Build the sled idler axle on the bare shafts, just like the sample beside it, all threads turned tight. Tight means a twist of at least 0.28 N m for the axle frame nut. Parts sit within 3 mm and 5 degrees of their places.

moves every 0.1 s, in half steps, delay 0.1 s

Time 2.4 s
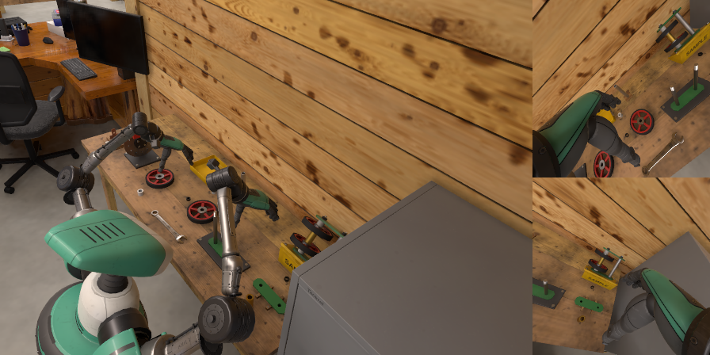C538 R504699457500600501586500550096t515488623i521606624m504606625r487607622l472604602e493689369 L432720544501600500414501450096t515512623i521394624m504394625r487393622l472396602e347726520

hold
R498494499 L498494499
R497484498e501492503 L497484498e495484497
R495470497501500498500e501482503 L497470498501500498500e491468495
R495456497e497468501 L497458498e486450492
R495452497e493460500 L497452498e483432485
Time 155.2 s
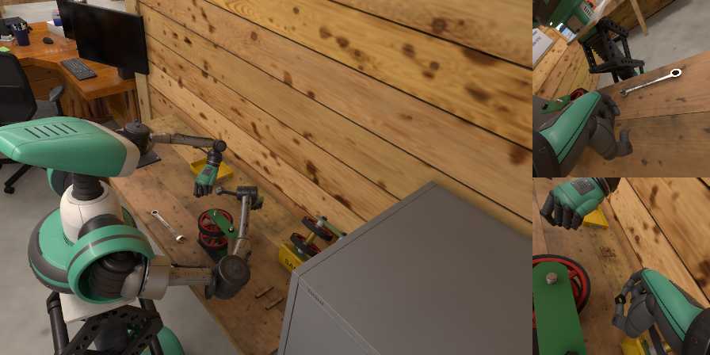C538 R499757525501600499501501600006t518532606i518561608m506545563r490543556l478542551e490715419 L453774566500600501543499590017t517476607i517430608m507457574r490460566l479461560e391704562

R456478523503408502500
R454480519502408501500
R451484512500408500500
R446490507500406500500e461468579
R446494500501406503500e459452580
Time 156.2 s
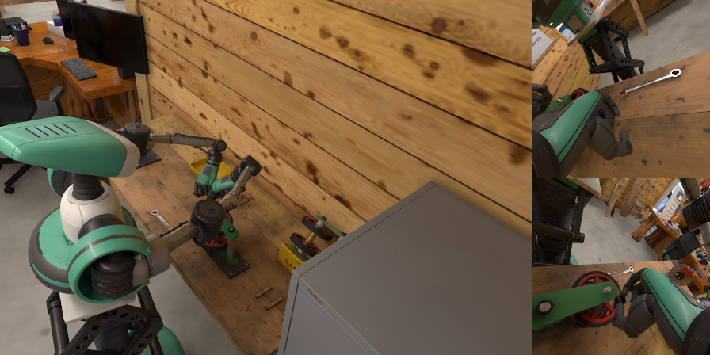C538 R473752528500600500400500504006t518532606i518561608m506545563r490543556l478542551e470699454 L453774567500600500543500591017t517476607i517430608m507457574r490460566l479461560e391704562

R480502495
R495500497
hold
hold
hold
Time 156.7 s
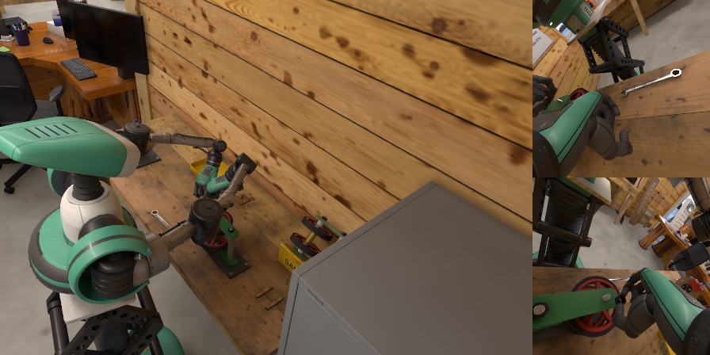C538 R471752528500600500400500500006t518532606i518561608m506545563r490543556l478542551e470699454 L453774566500600501543500590017t517476607i517430608m507457574r490460566l479461560e391704562

hold
R497502482
R493506465
R496510472
R498510487
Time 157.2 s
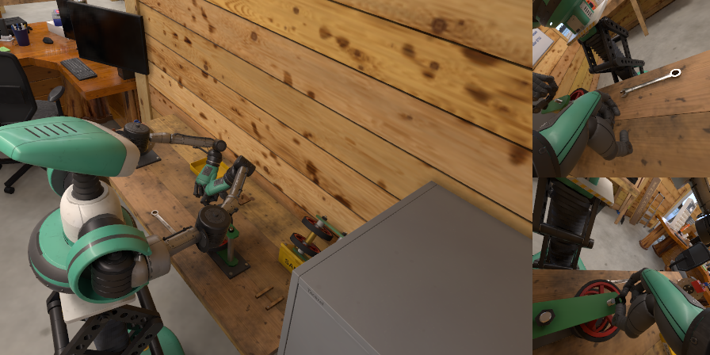C538 R470754523500600500400500500006t518532606i518561608m506545563r490543556l478542551e477702447 L453774566500600501543499591017t517476607i517430608m507457574r490460566l479461560e391704562

R498510499
R499512502
R499512502
R501510498
R501508498
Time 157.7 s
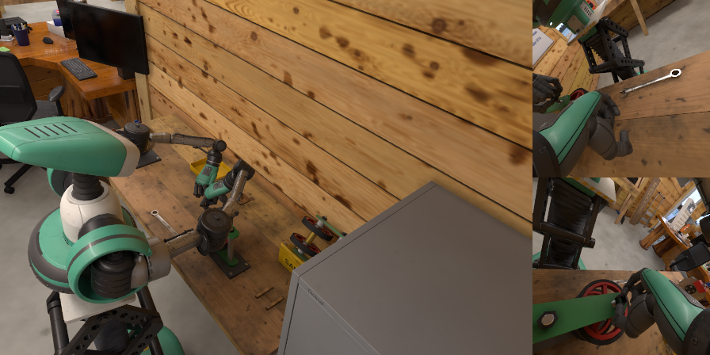C538 R469756523500600500400500500006t518532606i518561608m506545563r490543556l478542551e477703447 L453774567500600501543499591017t517476607i517430608m507457574r490460566l479461560e391704562

Ri502492496
Ri502491495
hold
hold
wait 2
R500504500
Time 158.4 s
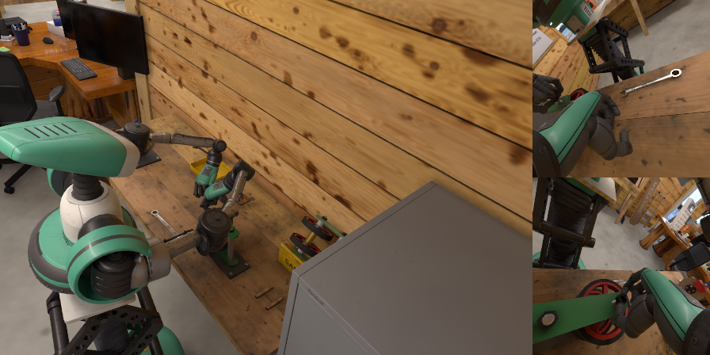C538 R470756523500600500400500500006t518532605i518561607m506545563r490543556l478542551e477703447 L453774566500600501543499590017t517476607i517430608m507457574r490460566l479461560e391704562

hold
R498504499
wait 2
R498504496
R499504495
R500504496
